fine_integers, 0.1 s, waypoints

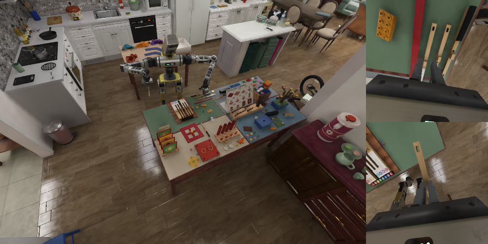R 350 -270 282, 0 0 -100, 0 -100 0, 8. L 308 391 72, 1 0 -100, -97 -22 -1, 21. Base. Camera 1677 -149 1407, -59 12 -80, 17 99 3
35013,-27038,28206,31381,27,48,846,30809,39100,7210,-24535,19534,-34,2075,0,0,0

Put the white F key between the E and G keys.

35008,-27055,28198,31401,48,65,0,30764,39340,5562,-24612,19489,-52,2075,-36,-9,-12
